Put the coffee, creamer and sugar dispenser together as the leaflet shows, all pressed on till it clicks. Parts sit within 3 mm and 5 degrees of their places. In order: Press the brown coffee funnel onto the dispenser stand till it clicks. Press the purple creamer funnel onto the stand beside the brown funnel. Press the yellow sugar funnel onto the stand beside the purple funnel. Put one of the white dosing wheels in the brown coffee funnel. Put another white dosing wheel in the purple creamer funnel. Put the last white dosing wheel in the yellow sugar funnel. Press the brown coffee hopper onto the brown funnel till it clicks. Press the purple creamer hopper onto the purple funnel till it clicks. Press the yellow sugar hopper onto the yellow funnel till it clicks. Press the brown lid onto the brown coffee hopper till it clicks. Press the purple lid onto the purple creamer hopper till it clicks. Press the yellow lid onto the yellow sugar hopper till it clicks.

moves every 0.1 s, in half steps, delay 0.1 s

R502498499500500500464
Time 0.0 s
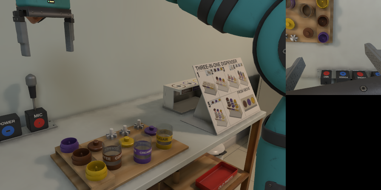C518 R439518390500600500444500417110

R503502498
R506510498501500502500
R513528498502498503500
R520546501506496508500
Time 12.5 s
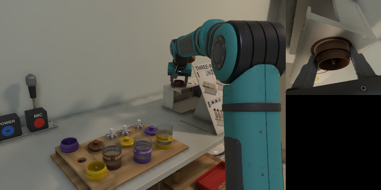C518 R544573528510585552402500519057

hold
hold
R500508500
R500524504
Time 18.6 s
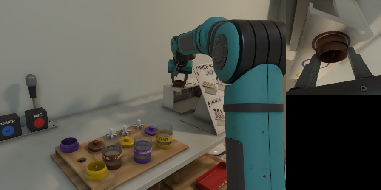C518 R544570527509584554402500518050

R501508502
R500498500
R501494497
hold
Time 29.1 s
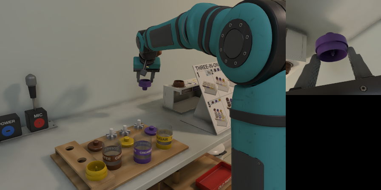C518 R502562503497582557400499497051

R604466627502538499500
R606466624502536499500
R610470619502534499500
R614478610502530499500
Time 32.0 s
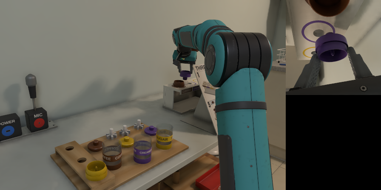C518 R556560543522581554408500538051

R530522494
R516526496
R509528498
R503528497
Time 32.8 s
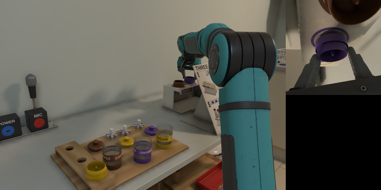C518 R561568542522581554408500538051

R503532506
R504540507
R505546509
R504546510
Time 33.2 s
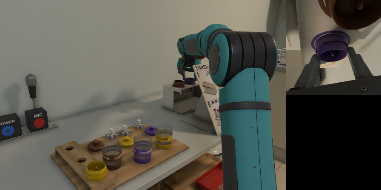C518 R562569542522580555408500538051

R504546510
R504544510
R503530506
R501514501
R500504500
R500496497
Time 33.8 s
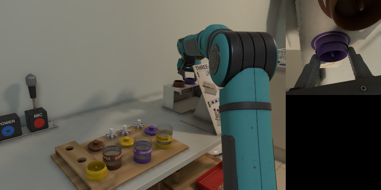C518 R562570542523580555408500538051

R500494497
hold
hold
hold
R500494497500500500513
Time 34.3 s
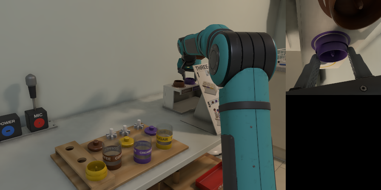C518 R562570542522581554408500538051

hold
hold
hold
R500492494
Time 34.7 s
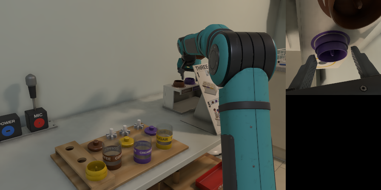C518 R561570542522582554408500538064

R498484491
R494472484
R484460474500498500500
R471448456500496500500
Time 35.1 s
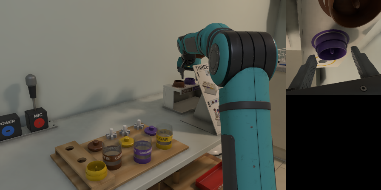C518 R561568541522581554408500538064

R453442434500492500500
R438438413500486500505
R421438396500482500500
R412438386498478501500
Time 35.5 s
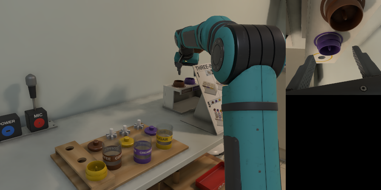C518 R554560532520581555406500534069

R409440378498476501500
R407444377498474501500
R407448375498472501500
R407452372498470501500
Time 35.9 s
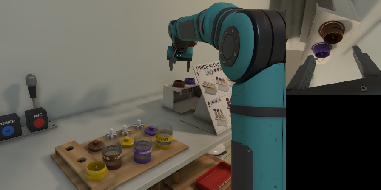C518 R540551515513582556403500522069

R407456369498468501500
R408460366498466501500
R410466364496466502500
R412474360496464500500
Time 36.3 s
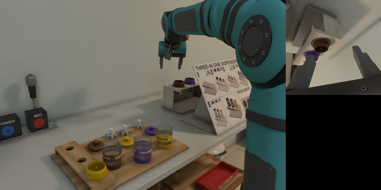C518 R526545496504582557400500506069

R415482358496464501500
R418494355498462501500
R424504354498462501500
R427516351498462500500
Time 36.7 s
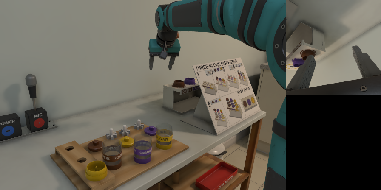C518 R513543475493583556401500487069

R433528350496462501500
R439538351496462501500
R442546351496462500500
R448552352498464500500
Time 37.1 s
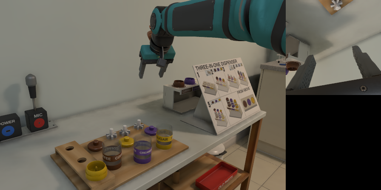C518 R503547453483584552405500468069

R450556351498464500500
R451560351498464500500
R451560352498464500500
R452558351498466500500
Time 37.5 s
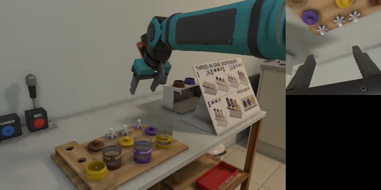C518 R495555431474584548413501451069

R451556351498466500500
R449552351496468499500
R448550351496470501500
R447548353496472501500
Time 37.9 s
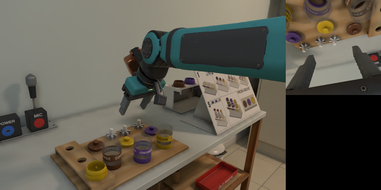C518 R488564409467584542422501437069

R445546354497474501500
R447542361498476499500
R449536374498480499500
R456532392498484499500
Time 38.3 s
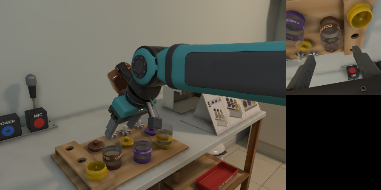C518 R480571388462585537431501427069

R461526413497488501500
R469520434
R476516455499494502500
R483510473
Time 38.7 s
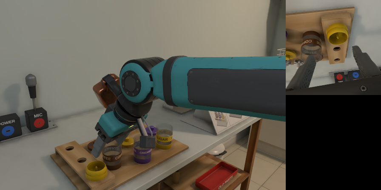C518 R474575374460585534436500423069

hold
hold
R499500497
hold
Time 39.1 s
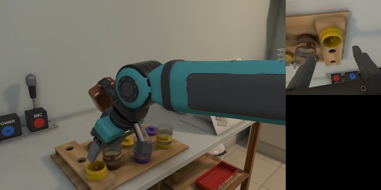C518 R472576372459585533437500423069

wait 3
R502500501
hold
hold
R500500500
hold
hold
R497508505
R491522511
R479544522
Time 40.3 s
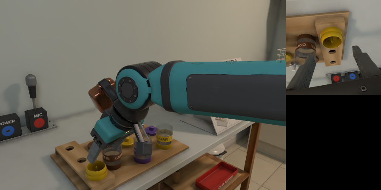C518 R472577372459585533437500422069

R469562530
R465568532
R466564531
R474550522
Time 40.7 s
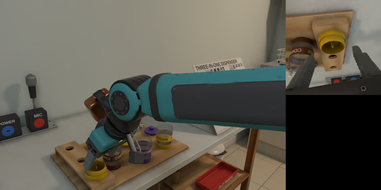C518 R468586377459585533437500422069

R483536515
R490520508
hold
hold
